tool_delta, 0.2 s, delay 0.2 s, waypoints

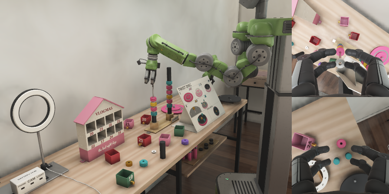R 491 572 2138, -17 94 30, 87 0 49, 49, tips 18 -32 132, 18 32 131, -18 32 131, -18 -32 131. L 8 372 1497, -14 99 2, 16 0 99, 19, tips 18 18 131, 18 -17 131, -18 -18 131, -18 18 131. Base. Camera 674, -1 29 96, 100 4 0

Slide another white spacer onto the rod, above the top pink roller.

R500501500500500500500t500499500i500500500m500499499r500501500 L498499513500501499501t500500500i500499500m500507496r500493496 B500500500
